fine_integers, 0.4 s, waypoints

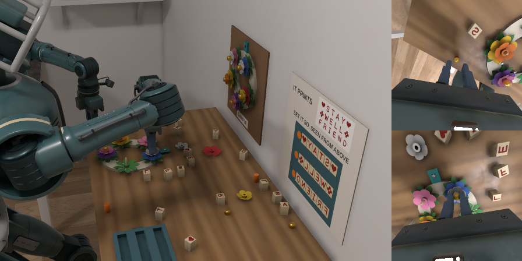R 420 57 50, 0 0 -100, -18 -98 0, 15. L 288 271 51, 0 0 -100, 17 -99 0, 25. Base. Camera 28 -1060 753, 39 79 -48, 90 -43 1
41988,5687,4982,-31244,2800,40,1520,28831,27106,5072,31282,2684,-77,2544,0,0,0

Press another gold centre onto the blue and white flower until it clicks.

42053,5618,5237,-31265,2795,83,955,28888,27119,5065,31281,2682,-98,2544,-10,12,1
